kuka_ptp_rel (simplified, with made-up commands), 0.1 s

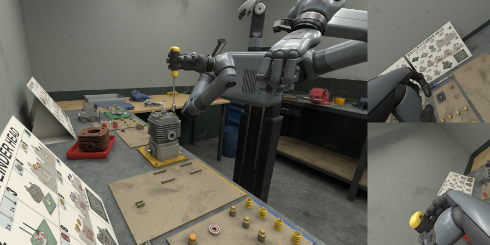R joints 36 4 -49 118 -59 -101 139, 516 -18 385, 97 25 -1, 25 -97 1, 25, tips 17 25 123, 25 66 125, 6 66 124, -14 65 121. L joints 61 111 -46 121 93 -61 36, 539 375 318, 0 0 -100, -100 0 0, 6, tips 17 -30 108, 25 -62 109, 6 -44 75, -13 -40 66. Torso joints 673. Base. Camera 977 584 379, -62 -73 -29, -77 64 4

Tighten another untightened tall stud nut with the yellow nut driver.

R: PTP_REL {A1 -0.80, A2 2.75, A3 1.87, A4 3.16, A5 6.51, A6 3.84, A7 -1.06}
R: GRIP(10.4)
R: SET_ring({ring_x 0.1, ring_y 1.1, ring_z -0.3})
L: PTP_REL {A1 0.02, A2 -0.14, A3 0.03, A4 -0.03, A5 -0.10, A6 -0.11, A7 0.07}
L: GRIP(5.9)
